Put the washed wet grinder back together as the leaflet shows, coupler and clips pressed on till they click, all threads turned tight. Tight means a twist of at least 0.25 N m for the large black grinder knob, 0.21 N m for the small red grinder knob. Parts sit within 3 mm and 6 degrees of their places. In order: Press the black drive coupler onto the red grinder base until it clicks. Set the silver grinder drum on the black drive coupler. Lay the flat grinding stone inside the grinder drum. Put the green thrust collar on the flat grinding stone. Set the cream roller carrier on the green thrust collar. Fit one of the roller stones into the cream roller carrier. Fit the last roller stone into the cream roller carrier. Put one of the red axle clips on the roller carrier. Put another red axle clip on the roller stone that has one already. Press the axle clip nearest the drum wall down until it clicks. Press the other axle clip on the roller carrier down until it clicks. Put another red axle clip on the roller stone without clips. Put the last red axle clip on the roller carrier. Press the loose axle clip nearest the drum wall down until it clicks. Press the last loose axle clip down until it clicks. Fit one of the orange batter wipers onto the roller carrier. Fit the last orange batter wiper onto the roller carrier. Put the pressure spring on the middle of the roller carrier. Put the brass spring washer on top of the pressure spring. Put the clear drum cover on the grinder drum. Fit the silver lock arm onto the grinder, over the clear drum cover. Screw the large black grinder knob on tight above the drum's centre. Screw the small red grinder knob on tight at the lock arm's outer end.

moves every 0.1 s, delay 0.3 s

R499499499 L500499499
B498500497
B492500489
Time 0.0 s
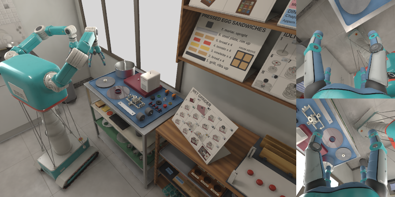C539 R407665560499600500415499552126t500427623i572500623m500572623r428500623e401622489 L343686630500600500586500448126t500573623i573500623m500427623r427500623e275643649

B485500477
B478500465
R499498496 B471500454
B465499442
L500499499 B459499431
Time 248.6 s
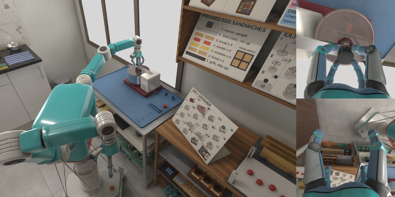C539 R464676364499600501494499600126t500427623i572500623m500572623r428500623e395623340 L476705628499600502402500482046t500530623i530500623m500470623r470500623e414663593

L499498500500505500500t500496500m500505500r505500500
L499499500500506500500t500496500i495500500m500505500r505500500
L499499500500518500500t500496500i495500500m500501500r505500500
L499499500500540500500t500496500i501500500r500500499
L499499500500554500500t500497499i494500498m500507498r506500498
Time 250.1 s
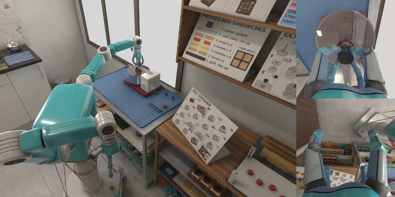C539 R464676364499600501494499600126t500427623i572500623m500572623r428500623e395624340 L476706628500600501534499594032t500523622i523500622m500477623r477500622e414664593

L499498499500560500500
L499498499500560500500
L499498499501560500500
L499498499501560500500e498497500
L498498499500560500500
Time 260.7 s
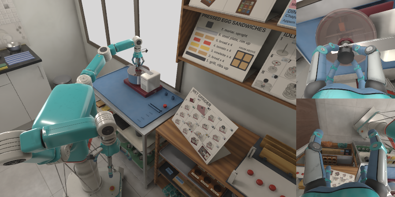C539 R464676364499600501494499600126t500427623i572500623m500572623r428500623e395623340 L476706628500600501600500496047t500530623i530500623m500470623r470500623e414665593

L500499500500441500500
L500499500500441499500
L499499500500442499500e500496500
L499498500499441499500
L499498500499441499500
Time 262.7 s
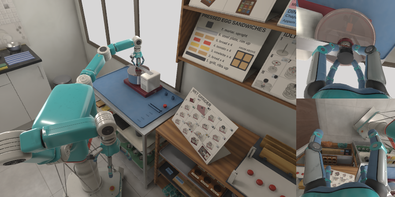C539 R464676364499600501494499600126t500427623i572500623m500572623r428500623e395623340 L476706628500600501402500482045t500529624i529500623m500471623r471500623e414664593

L499499500500529500500t500494500i495500500m500505500r505500500e499496499
L500499500500548501500t500499499i495500500m500500499r505500500
L500498500500557500500t500497499i498500499m500503499r502500499
L500499500500559500500t500490495i490500495m500512495r511500495
L500499499501560500500t500484493i481500491m500521491r520500491
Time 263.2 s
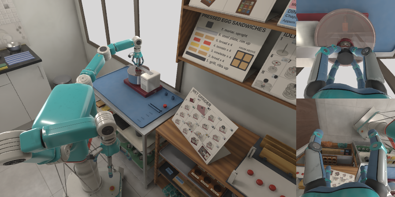C539 R464676364500600501494499600126t500427623i572500623m500572623r428500623e395623340 L476706628499600501403499525035t500523624i524500624m500475624r476500624e414663593

L500498499501560500500t500481490i476500487m500526487r525500487
L500498499500560501500t500481491
L500498499500560501500i477500488m500524488
L499498499500560500500
L499498499500560500500
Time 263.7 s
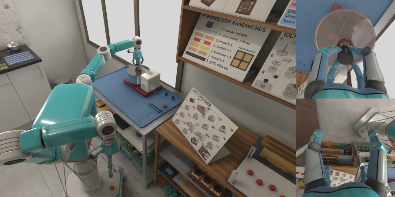C539 R464676364499600501494499600126t500427623i572500623m500572623r428500623e395623340 L476707629500600501468499595031t500522623i522500622m500477623r477500623e413664593

L499498499500560500500
L499498499501560500500
L499498499501560501500
L499498499500560501500e500497498
L498498499500560501500
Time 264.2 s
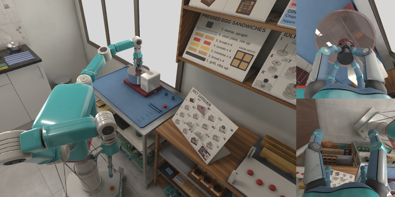C539 R464676364499600501494499600126t500427623i572500623m500572623r428500623e395623340 L476707629500600501578499563031t500522623i522500622m500477623r477500623e414665593

L498498499500559500500
L498498499500560500500
L498498499500560500500
L498498500501559501500
L498498500501559501500
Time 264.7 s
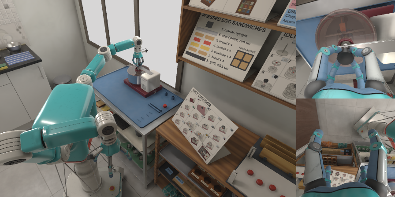C539 R464676364499600501494499600126t500427623i572500623m500572623r428500623e395623340 L476707628500600501591501458031t500522623i522500622m500477623r477500623e414665593

L498498500500560500500
L498498500500560500500
L498498500500560500500
L499498500500560501500
L499498500501560501500
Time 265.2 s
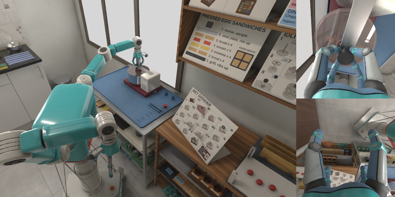C539 R464676364499600501494499600126t500427623i572500623m500572623r428500623e395623340 L476707628500600501504501400031t500521623i522500622m500477623r477500623e414666593

L499498500501556500500e499497500
L499498500500535500500
L499498500500512500500
L499498500500502500500
hold
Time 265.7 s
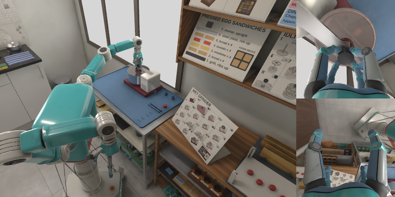C539 R464676364499600501494499600126t500427623i572500623m500572623r428500623e395623340 L476707628499600501422500438031t500521623i522500622m500477623r477500623e414666593

Lt500486494i482500492m500519492r518500492
L499498500500499500500t500495498i494500498m500507498r506500498
L499498500500497500500t500501500i501500500m500499500r499500500
L499498500500491500500t500502500i502500500m500498500r498500500
L499498500500482499500t500503500i503500500m500497500r497500500
L500498500500465499500t500504500i503500500m500497500r496500500
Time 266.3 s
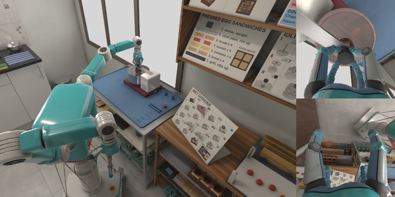C539 R464676364499600501494499600126t500427623i572500623m500572623r428500623e395623340 L476707628499600501420500440033t500522623i523500623m500476623r477500623e414665593

L500499500500450500500t500506500i505500500m500495500r495500500
L500499500500443500500i505500500m500497500
L499499500500441499500i503500500r498500500
L499499500500441499500
L499499500499441499500
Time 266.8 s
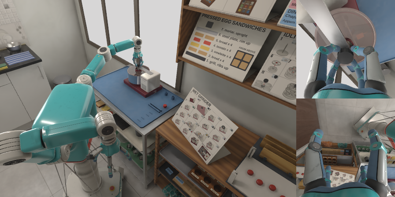C539 R464676364500600501494499600126t500427623i572500623m500572623r428500623e395623340 L476706628499600501457501409042t500527624i527500623m500472623r472500623e414665593

L500499500499441499500
L499499500500441500500
L499498500500442500500
L500498499500441499500e500497500
L500499500500441499500
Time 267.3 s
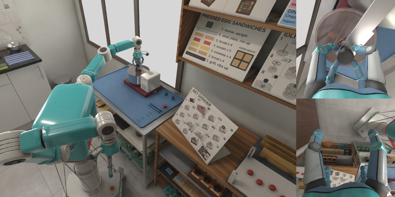C539 R464676364499600501494499600126t500427623i572500623m500572623r428500623e395623340 L476707628500600501569501428047t500530623i530500623m500470623r470500623e414666593

L499499500500441500500
L499499500500441500500
L500498500500441499500
L499498500500442499500
L499499500500441500500
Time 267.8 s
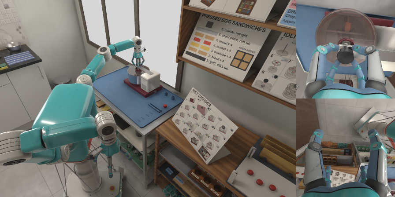C539 R464676364499600501494499600126t500427623i572500623m500572623r428500623e395623340 L476707628499600501598500518047t500530623i530500623m500470623r470500623e414665593

L499499500500441500500e501496499
L500499500500441499500
L499498500500441499500
L499499500499441499500
L500499500499441499500
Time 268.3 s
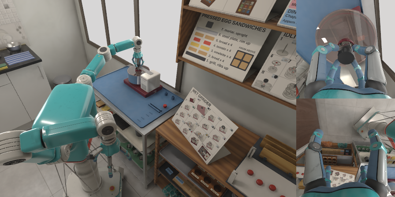C539 R464676364499600501494499600126t500427623i572500623m500572623r428500623e395623340 L476707628499600502519499598047t500530623i530500623m500470623r470500623e413664593

L500499500500441500500
L499499500500441500500
L499498500500441499500
L499498500500441499500
L499499500499445500500
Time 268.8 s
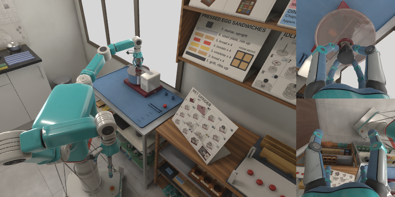C539 R464676364499600501494499600126t500427623i572500623m500572623r428500623e395623340 L476707628500600501429499570047t500530623i530500623m500470623r470500623e414664593

L500499500499466500500
L500499500500487500500
hold
hold
L499498500500503500500t500495500i496500500m500505500r504500500
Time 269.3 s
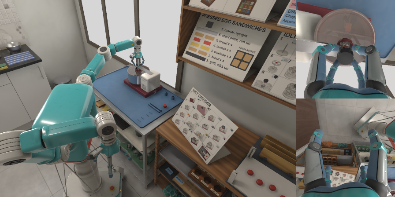C539 R464676364499600501494499600126t500427623i572500623m500572623r428500623e395623340 L476707628499600501401499484047t500530623i530500623m500470623r470500623e414664593

L499499500500505500500t500494500i495500500r505500500
L500499500500506500500t500494500m500506500r505500500
L500499500500510500500t500494500i495500500m500506500r505500500
L499499500500528500500t500496500i495500500m500501500r505500500e499496499
L499499500500546500500t500499499i495500500r501500500
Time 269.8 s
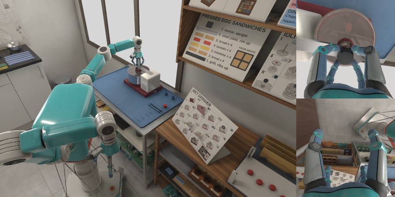C539 R464676364499600501494499600126t500427623i572500623m500572623r428500623e395623340 L476707628499600501401499486038t500525623i527500623m500474623r473500623e414664593

L500498500500555500500t500493497i493500497m500510496r508500497
L500499500500557500500t500481491i477500488m500527486r525500487
L500499500500558500500t500472484i465500477m500538475r537500476
L499498499500558500500t500477487i471500482m500531481r530500482
L499498499501558500500i472500483m500531482
